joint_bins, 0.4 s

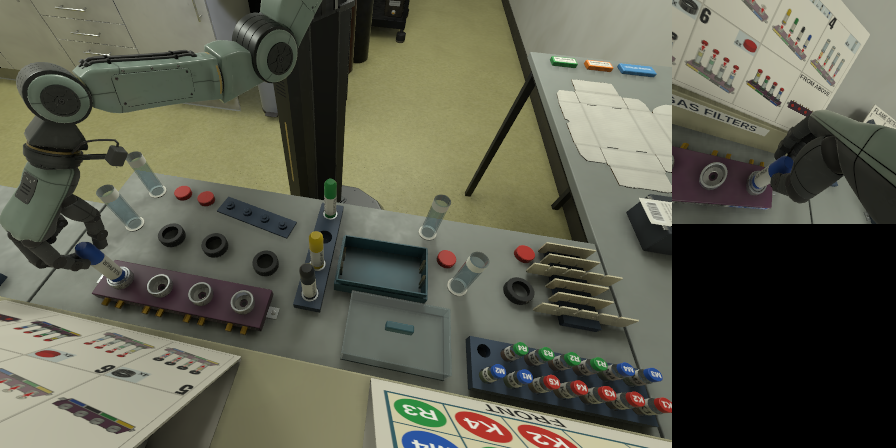R joints 95 39 65 11 -68 -18, 69 -741 142, 0 -1 -100, 20 -98 1, 20, tips 20 36 149, 31 75 150, 8 75 149, -13 51 67. Torso joints 755. Base. Camera 572 -648 622, -38 43 -82, 73 68 2

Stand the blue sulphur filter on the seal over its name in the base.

128 128 127 128 129 128 51 128 122 129 128 132 129 128 131 129 128 127 128 128 128 128 128
